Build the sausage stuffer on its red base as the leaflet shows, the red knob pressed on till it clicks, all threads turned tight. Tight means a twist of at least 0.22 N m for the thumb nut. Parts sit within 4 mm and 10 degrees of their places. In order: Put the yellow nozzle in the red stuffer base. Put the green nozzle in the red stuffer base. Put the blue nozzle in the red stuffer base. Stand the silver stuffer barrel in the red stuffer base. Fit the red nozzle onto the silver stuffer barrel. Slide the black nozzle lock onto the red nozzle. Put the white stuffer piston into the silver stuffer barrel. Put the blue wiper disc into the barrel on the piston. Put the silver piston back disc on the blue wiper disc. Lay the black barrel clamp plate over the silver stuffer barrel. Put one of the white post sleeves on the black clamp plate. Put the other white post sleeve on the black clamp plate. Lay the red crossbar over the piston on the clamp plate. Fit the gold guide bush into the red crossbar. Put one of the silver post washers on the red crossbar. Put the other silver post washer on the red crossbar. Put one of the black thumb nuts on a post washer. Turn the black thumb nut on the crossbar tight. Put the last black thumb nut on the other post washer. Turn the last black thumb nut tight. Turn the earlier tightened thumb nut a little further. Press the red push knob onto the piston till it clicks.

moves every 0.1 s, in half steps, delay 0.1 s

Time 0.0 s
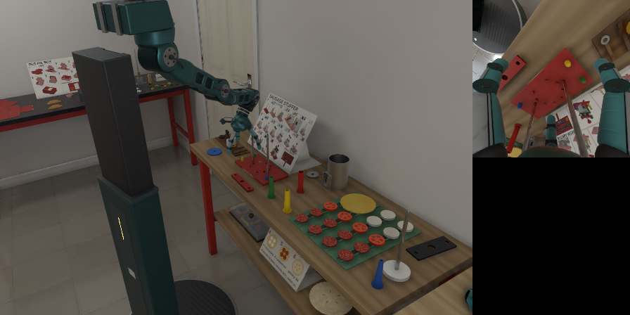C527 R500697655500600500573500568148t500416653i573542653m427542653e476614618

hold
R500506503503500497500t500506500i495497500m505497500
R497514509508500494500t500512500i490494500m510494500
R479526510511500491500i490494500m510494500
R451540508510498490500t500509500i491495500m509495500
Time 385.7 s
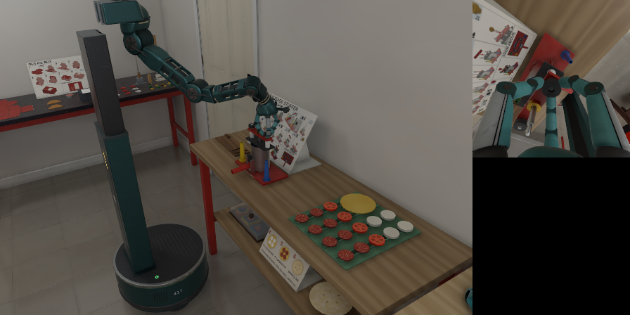C527 R529671632501600500409501460028t500477652i520511652m482511652e453626651

R502512501501540503500i489493495m511490494
R502512501499514502500i489493495m511490494
Ri489493495m511490494
Ri489493495m511490494
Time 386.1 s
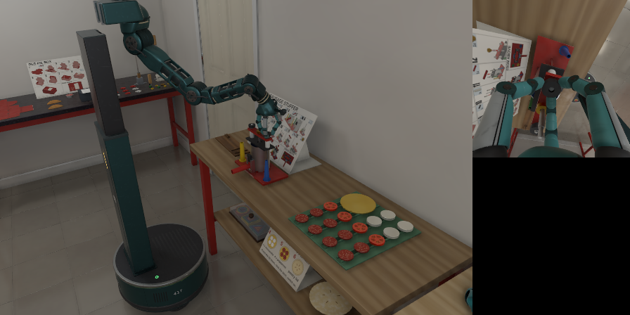C527 R529671632501600500403501476028t500478652i520511652m481511652e452628653

R503502499500500500500m511490494
Rm511490494
Rm512490494
Rm512490494
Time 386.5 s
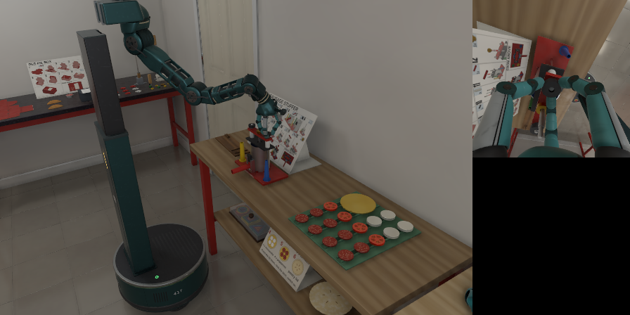C527 R529671632501600500403501476028t500477652i520511652m481511652e452628653

R500500500m512490494
Rm512489494
R503502499m512490494
Rm512489494
Ri490494496m511490494
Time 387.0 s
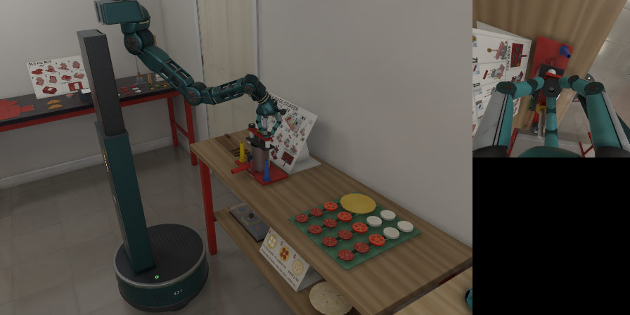C527 R529671632501600500403501476028t500477652i520511652m481511652e452628653

R502504501t500505498i495497498m506495497
R502510501t500500499i499500500m499500500
R499512502499500502500t500499500i501500500
Rt500498500i501501500m499501500
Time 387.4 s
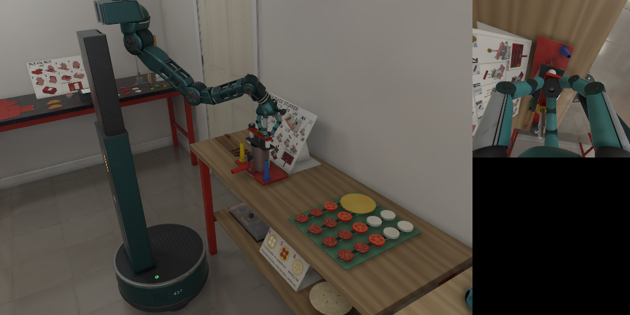C527 R529672632501600499403500476031t500476652i521512652m480512652e452629653

Ri501501500m499501500
Rt500499500
R500494500
R500484500
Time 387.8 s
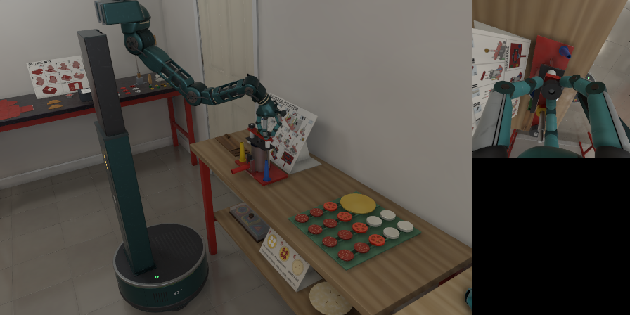C527 R529672632500600499403500476033t500475652i522513652m479512652e452629653

R501476498
R503472499502500501500
R503476499m499501500
Ri501500500m498501500
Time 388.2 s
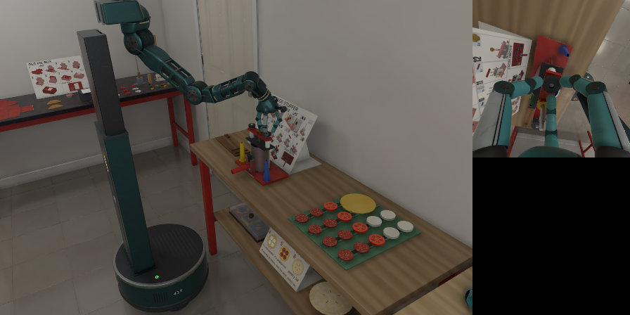C527 R529667632500600500403500476033t500475652i522513652m479512652e454627653

Rt500499500
hold
hold
R500500500500480500500t500503500i496498500m504498500
R500502500500450500500
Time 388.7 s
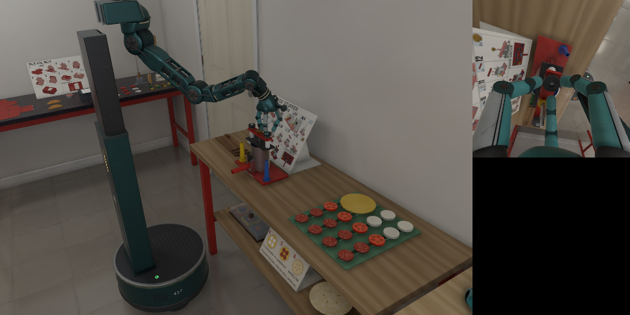C527 R529667632500600500403500474036t500474652i523513652m477513652e454626652

R501500498501432498500t500503501
R499500497501428498500t500503501i496498500m504498500
R500500500500426500500t500504500
R500500500500426500500t500502499i497498499m503498499
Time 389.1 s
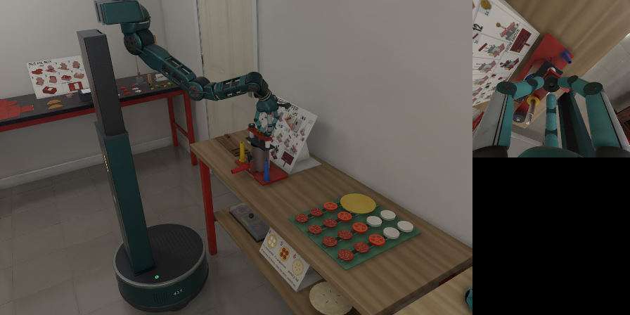C527 R529667631500600500428500430026t500478653i518510652m482511652e458617647

R500504500500446500500t500506498i492495497m508495497
R500512500500476500500t500502499i497499499m502499499
R499514502500518500500t500505499i495497498m505497498
R499512502500562500500t500498501i504503502m496502502
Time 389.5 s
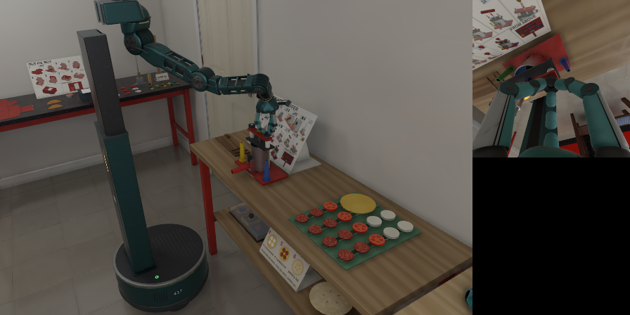C527 R529668631500600500452500412015t500482651i513507650m487508650e461612645

R499512502502588501500i506503503m495503503
R499510502502600501500t500497502i507504504m493504504
R499510502500606500500t500497502i508505504m493504504
R498512504500610500500t500499501i509505504m492505504
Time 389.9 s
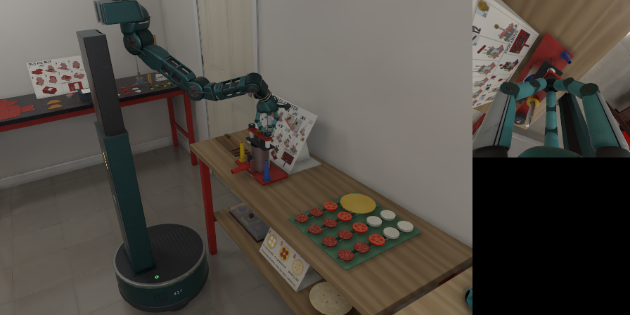C527 R529668631500600500408500460016t500481652i513507650m487507650e454626652

R498510504500596500500i509505504m492505504
R498502504500556500500i509505504m491505504
R499496502i509505504m491505504
R499498502m494503503
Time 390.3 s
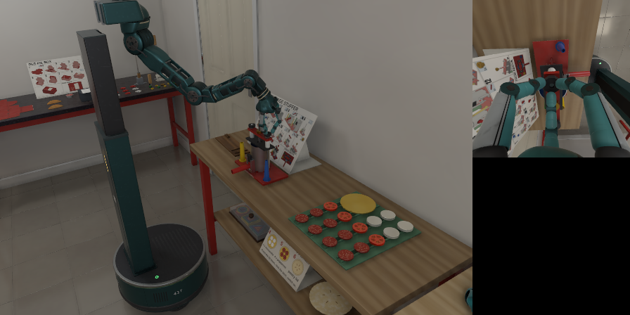C527 R529668632500600500401500514028t500480653i521512654m479512654e453629656

R500496500i498499499m502499499
Ri495497498m505497498
hold
R500498500500488500500
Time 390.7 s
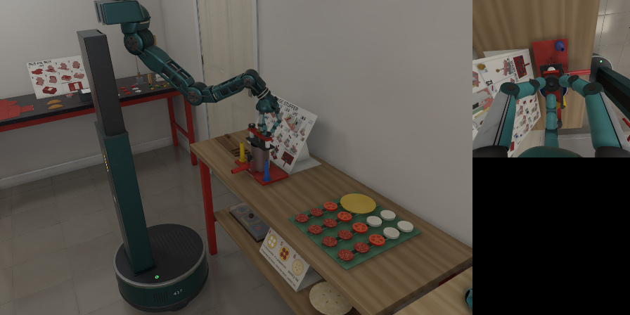C527 R529667632500600500401500514025t500480653i518511653m482510653e453629656

R500500500500446500500
R500500500500408500500
R501498498500394500500
R501498498503394499500
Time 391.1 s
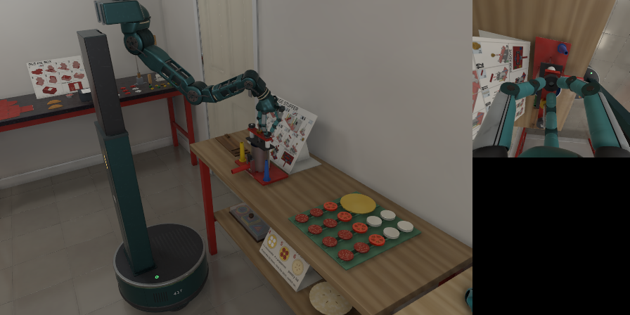C527 R529667632499600499410499457023t500480653i517510653m483510653e455625651

R503498499503396499500
R502500501501408498500
R500508500501446498500
R500514500500492500500
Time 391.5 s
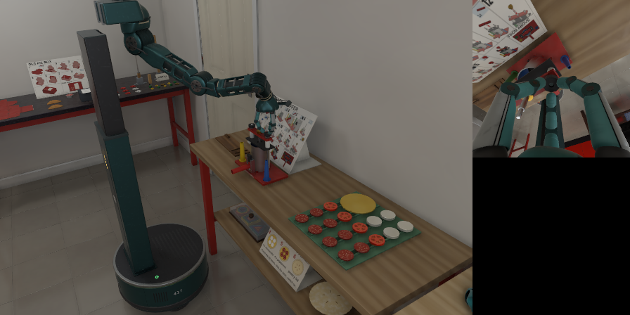C527 R529668632500600500452500412023t500480653i517510653m483510653e461611645

R500510500499540502500
R500510500500578500500
R500510500500598500500t500501499
R501510503500606500500
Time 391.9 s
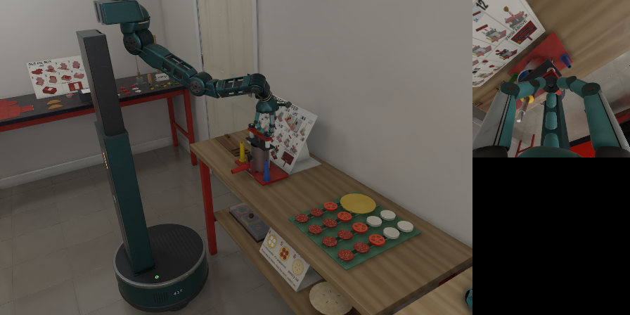C527 R529668631500600500417500444023t500480653i517510653m484510652e456622649

R501508503500610500500
R501508503500608500500i499499500
R504500502499572497500
R504492502t500501500
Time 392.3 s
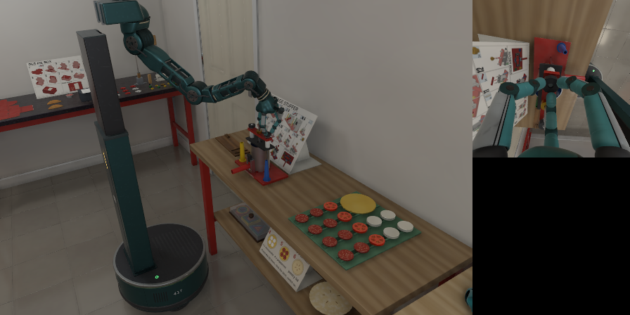C527 R529668631499600501400499507022t500480652i517510653m484509652e453629656

R502492501498472499500i499499499
R500496500500422500500
R498498499500398500500
R499498497500394500500
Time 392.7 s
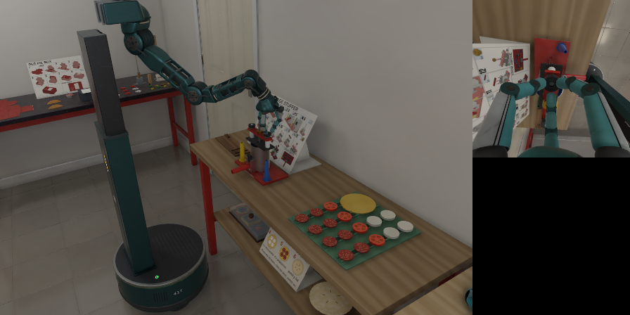C527 R529667632499600500403499475021t500481652i516509652m483510653e454626652

R503498499501394498500i501500500
R503498499501398498500
R502504501501428498500
R500512500
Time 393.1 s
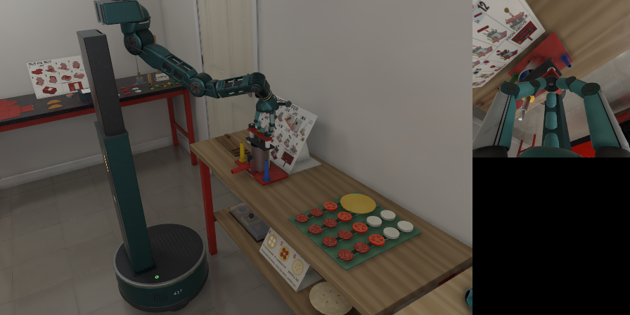C527 R529667632500600500448500415021t500481652i516510652m483510653e461611645

R498514499500522500500
R499510497500564500500
R500510500500588500500
R502510501500600500500
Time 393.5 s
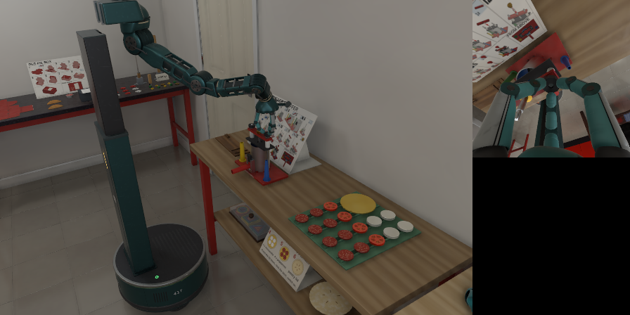C527 R529668631500600500429500430021t500481652i517510652m484509652e457620648

R501510503500608500500
R501510503500610500500t500499500
R504506502500594500500
R504496502498552499500m498501501
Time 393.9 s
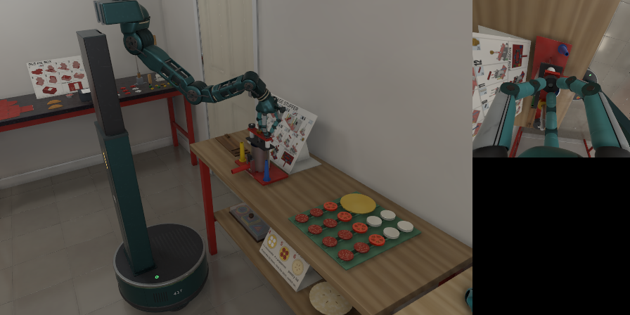C527 R529668631500600501400500500021t500481652i517510652m484509652e453629655

R504492502498500499500
R502494501498444499500
R499498497500408500500m501500500
R499498497500396500500
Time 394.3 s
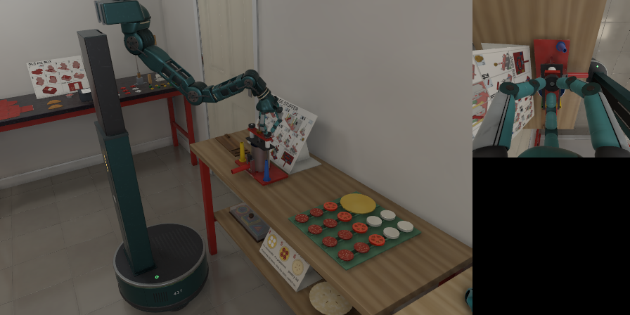C527 R529667632499600500403499475023t500480652i517510652m483510653e454627652

R501498498501394498500
R501498498501396498500
R502500501501408498500
R502508501501450498500
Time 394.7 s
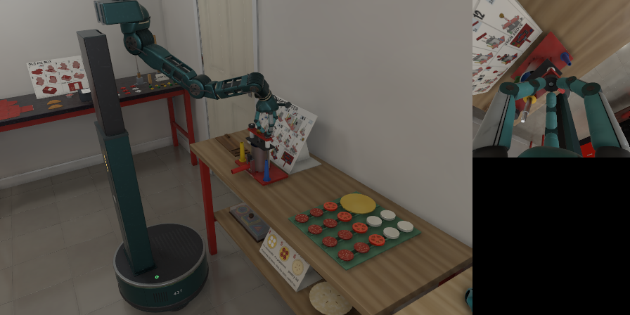C527 R529667631500600500442500419022t500480652i517510652m484510653e461613646

R500514500500496500500
R498514499500544500500
R501512498500578500500m499501501
R502512501500596500500
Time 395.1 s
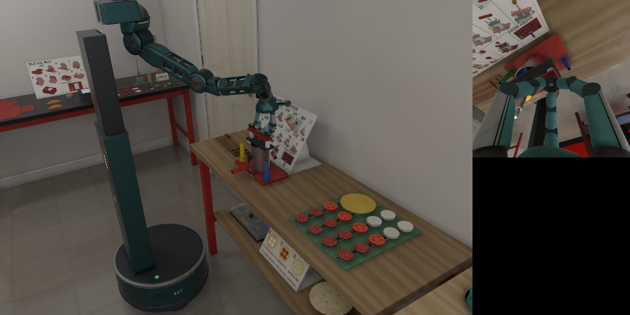C527 R529668631500600500435500424020t500480652i517510652m485508651e458618647

R503512504500606500500m497502502
R502512505500610500500
R503510504500606500500m496502502
R504502505499572497500t500501501m495503503
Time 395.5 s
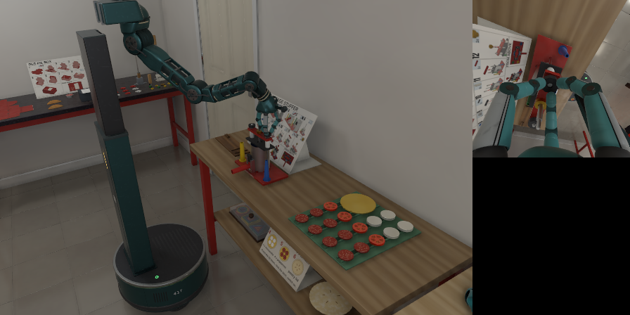C527 R528668631499600501400499491020t500480652i517510652m486508651e453628654

R505494503
R504494502498472499500m495503503
R500496500498422499500m501500500
R498498499500398500500t500500499m502499499
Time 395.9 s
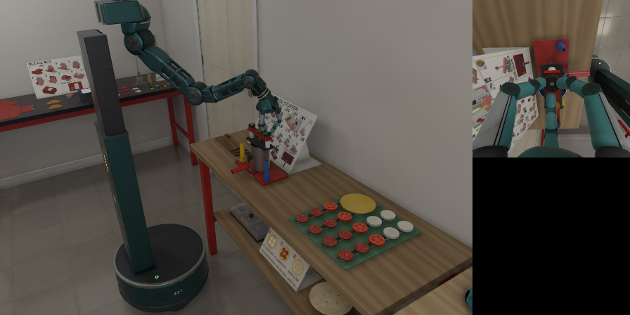C527 R529667632499600500401499484024t500481653i517510652m481511654e453628654

R499498497500394500500
R501498498501394498500
R503500499501398498500
R502498501501428498500
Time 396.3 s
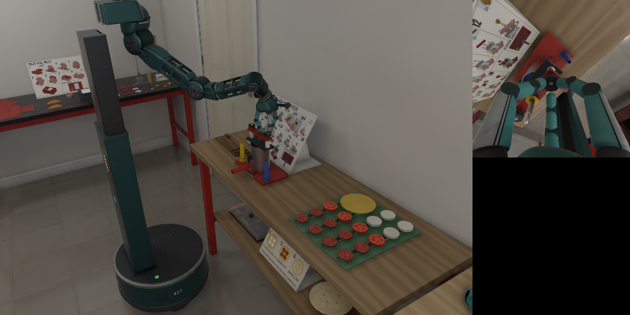C527 R529667632500600500435500424022t500481652i517510652m483510653e460615646

R500498500503470499500
hold
hold
hold
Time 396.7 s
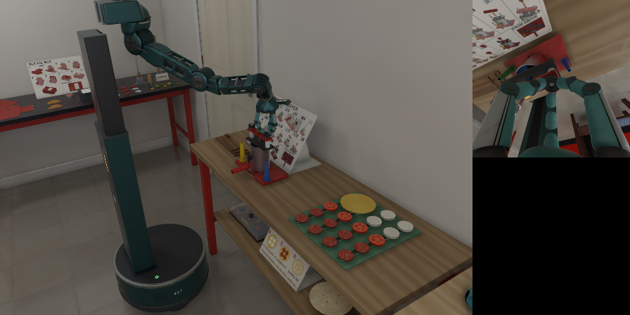C527 R529667632500600501454501411022t500481652i517510652m483510653e462610645

hold
hold
R501500498
R501500498
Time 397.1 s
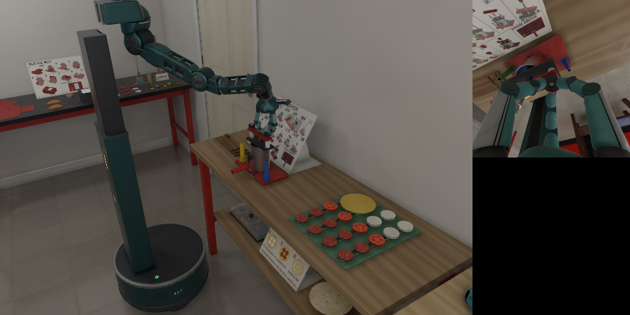C527 R529667632500600501454501411022t500481652i517510652m483510653e462610645

hold
hold
R500508500497500501500
R500516500497506501500
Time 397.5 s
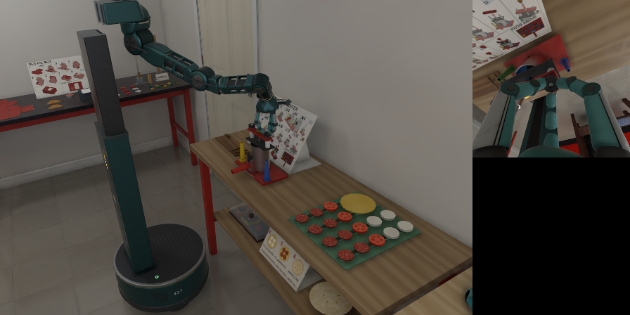C527 R529668631500600500453500412022t500481652i517510652m483510653e462610645

R499512502500540500500
R499510502500576500500
R501510503500594500500
R501510503500604500500
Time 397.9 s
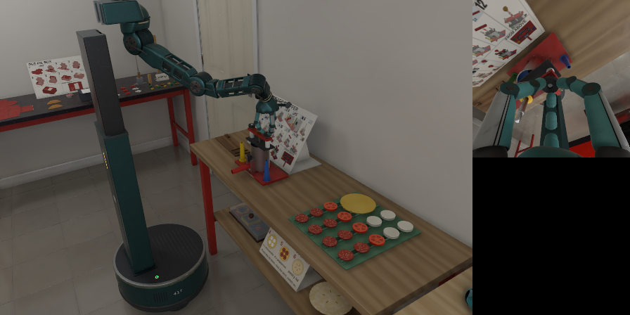C527 R529668631500600500418499443022t500481652i517510652m483510652e456621649

R501510503500608500500
R503508504500608500500t500500501
R504502502499578497500m500500501
R504494502
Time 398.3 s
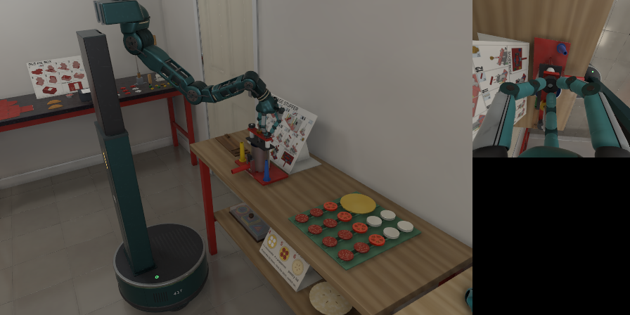C527 R529668631500600501401500511022t500481653i517510652m483510652e453629656

R502492501498474499500t500499500
R500496500499424502500
R498498499499400502500
R501498498500394500500
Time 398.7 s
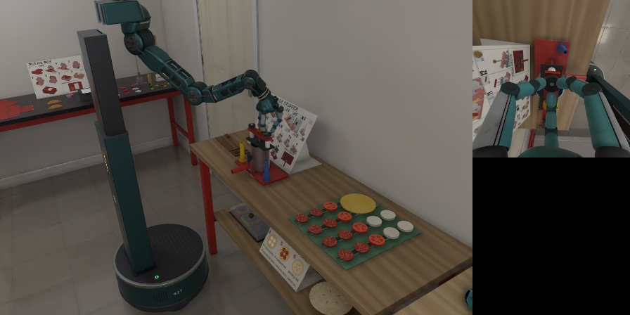C527 R529667631499600499406499467022t500480653i517510652m483510653e454626652

R501498498503396499500
R501498498503400499500
R502504501501424498500
R502512501500464500500
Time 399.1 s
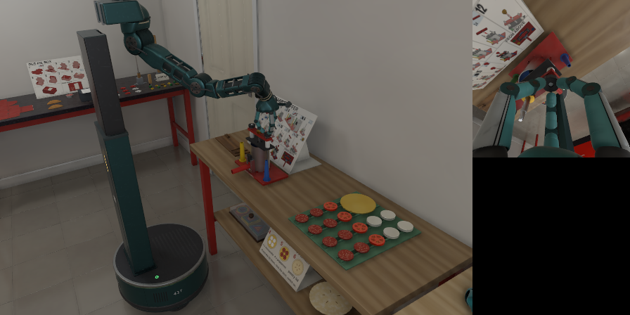C527 R529668631500600500450500413022t500480653i517510652m483510653e461612645

R500512500500512500500
R499512497500558500500m501500500
R500510500500588500500
R501510503500602500500
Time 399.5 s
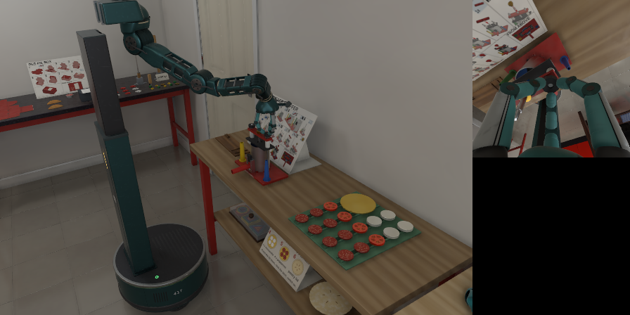C527 R529668631500600500425500434022t500480653i517510652m484509652e457619648

R503510504500608500500t500501500
R504510502498610499500
R504506502498598499500m499501501
R504498502499558497500
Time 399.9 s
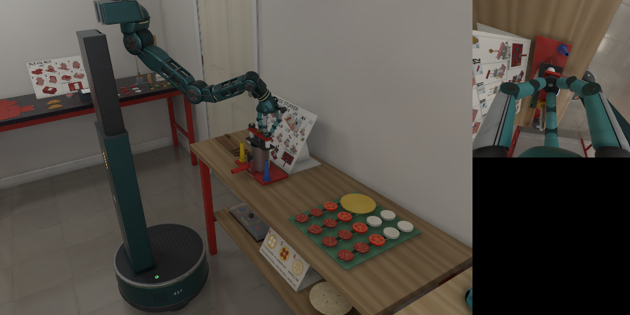C527 R529668631499600501400499506021t500481653i517510652m484509652e453629655

R503492499499506497500i500500501
R501494498498450499500
R499496497498410499500
R498496499500394500500
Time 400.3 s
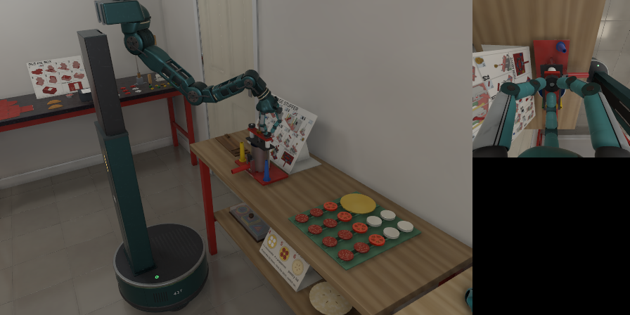C527 R529667631499600500403499477022t500481653i517510653m483510653e454627653

R500498500500394500500
R503500499501398498500
R503500499501408498500
R503506499501442498500
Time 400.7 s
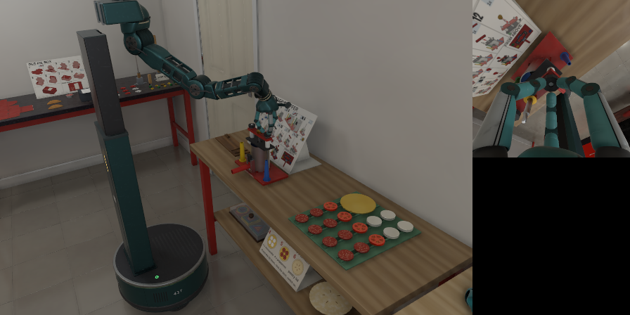C527 R529667631500600499446500416022t500481653i517510653m483510653e460613646

R500514500502486501500
R498514499499538502500
R500514500499576502500
R501512503500596500500
